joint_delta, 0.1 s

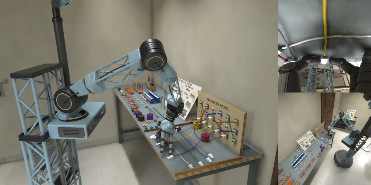R joints 9 60 40 109 -43 57 131, 525 179 5, -38 -18 -91, 31 -95 6, 23, tips 0 -24 156, 30 124 158, 0 22 160, -30 125 156. Torso joints 566. Base. Camera 555 -997 719, -12 95 -29, 99 11 -4

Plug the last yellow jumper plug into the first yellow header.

R501505499497501500497499t500500502i500501499m500498500r500500500 B500500500
